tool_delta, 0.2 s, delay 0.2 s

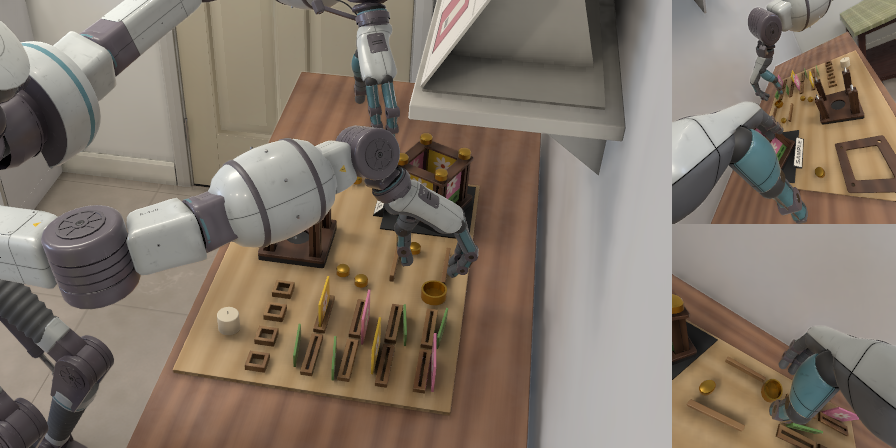R 165 1022 1186, -1 100 2, 98 1 -20, 59, tips 21 18 154, 33 98 155, 9 98 154. L 71 947 1538, -1 100 -1, -28 1 96, 119, tips 21 14 152, 30 -130 154, 6 -130 154. Base. Camera 1114, 0 62 78, 100 0 0

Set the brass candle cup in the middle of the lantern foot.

R497512533499500500499t500500500i500500500m500500500 L500500500500500500500 B500500500
